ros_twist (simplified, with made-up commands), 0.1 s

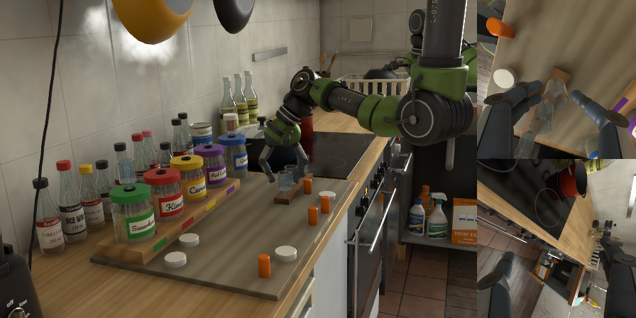R 352 -423 229, 61 -44 -65, 53 -38 76, 126, tips 0 -75 146, 12 74 147, -12 74 147. L 464 123 73, 0 0 -100, 85 52 0, 44, tips 0 31 146, 12 -30 146, -12 -30 146. Base. Camera -113 1100 460, 57 -77 -28, -81 -58 -6

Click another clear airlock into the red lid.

right_twist: {linear: {x: 0.000, y: 0.000, z: 0.000}, angular: {x: 0.00, y: 0.00, z: 0.00}}
right_gripper: {position: 0.126}
right_thumb: {thumb_x: 0.000, thumb_y: 0.000, thumb_z: 0.000}
right_index: {index_x: 0.000, index_y: 0.000, index_z: 0.000}
right_middle: {middle_x: 0.000, middle_y: 0.000, middle_z: 0.000}
left_twist: {linear: {x: 0.000, y: 0.000, z: 0.000}, angular: {x: 0.00, y: 0.00, z: 0.00}}
left_gripper: {position: 0.039}
left_thumb: {thumb_x: 0.000, thumb_y: -0.045, thumb_z: 0.007}
left_index: {index_x: 0.000, index_y: 0.040, index_z: -0.001}
left_middle: {middle_x: 0.000, middle_y: 0.044, middle_z: -0.001}
cmd_vel: {linear: {x: 0.000, y: 0.000}, angular: {z: 0.00}}
